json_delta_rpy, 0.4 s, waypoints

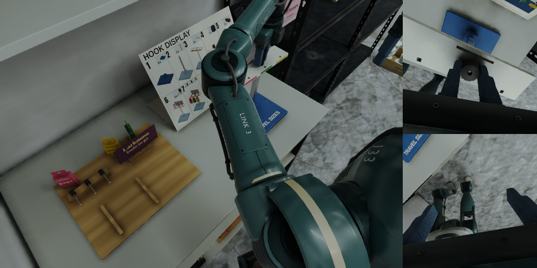R 351 -224 376, 0 0 -100, 0 -100 0, 110. L 571 17 256, 0 0 -100, 61 -79 0, 26. Base. Camera 3 365 756, 56 -15 -81, -28 -96 -2

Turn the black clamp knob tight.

{"right": {"position": {"x": -0.2, "y": -0.1, "z": 0.0}}, "left": {"position": {"x": 0.1, "y": 0.5, "z": 1.0}, "rotation": {"roll": -0.1, "pitch": 0.0, "yaw": -3.9}, "grip": 0.00}, "base": {"forward": 0.0, "left": -0.1, "turn_left": 0.0}}
